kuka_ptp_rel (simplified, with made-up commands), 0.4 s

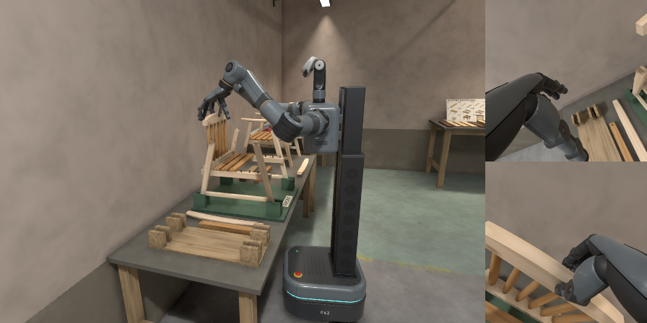R joints 76 50 -41 103 57 -102 65, 634 -123 511, 2 3 -100, 99 -16 1, 19, tips 17 27 123, 25 62 125, 6 63 125, -14 62 121. L joints 52 82 -11 119 81 -97 45, 531 294 548, 0 0 -100, -100 0 0, 96, tips 17 13 122, 29 -106 123, 6 -107 125, -18 -107 121. Torso joints 593. Base. Camera 201 1553 703, 16 -95 -27, -99 -16 -4

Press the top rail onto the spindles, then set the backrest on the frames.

R: PTP_REL {A1 0.04, A2 -0.07, A3 -0.08, A4 -0.21, A5 -0.02, A6 0.09, A7 -0.09}
R: GRIP(24.3)
R: SET_thumb({thumb_x -2.9, thumb_y -28.3, thumb_z 9.2})
R: SET_index({index_x 1.0, index_y 18.4, index_z 6.1})
R: SET_middle({middle_x 0.0, middle_y 10.3, middle_z 4.0})
R: SET_ring({ring_x 0.0, ring_y 7.4, ring_z 1.2})
L: PTP_REL {A1 0.16, A2 -0.13, A3 -0.23, A4 -0.16, A5 -0.11, A6 -0.01, A7 -0.06}
